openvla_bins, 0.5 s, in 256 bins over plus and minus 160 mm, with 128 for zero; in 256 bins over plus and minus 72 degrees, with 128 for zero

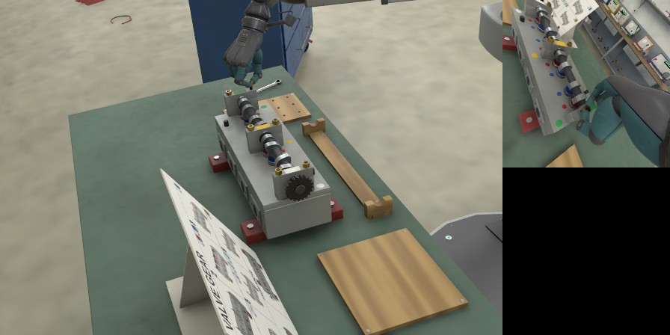R -3 -200 1576, 11 83 55, -61 50 -62, 0, tips 18 36 104, 19 59 104, 7 33 70, -8 28 64, -17 31 56. Base. Camera 850, -12 -83 -55

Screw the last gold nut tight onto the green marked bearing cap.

129 132 131 128 128 128 0 128 128 128 128 128 128 128 128 128 128 128 128 128 128 128 128 128 128
